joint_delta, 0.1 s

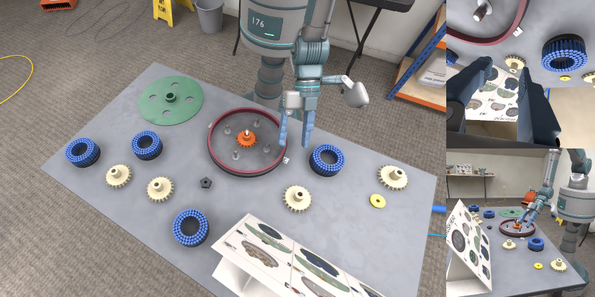R joints -33 55 115 1 -31 -1, 553 342 109, 55 35 -75, -54 84 -1, 52. Torso joints 292. Base. Camera 965 369 694, -41 -31 -86, -55 84 -5

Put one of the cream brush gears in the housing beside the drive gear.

R457509474477515510500 B500500500
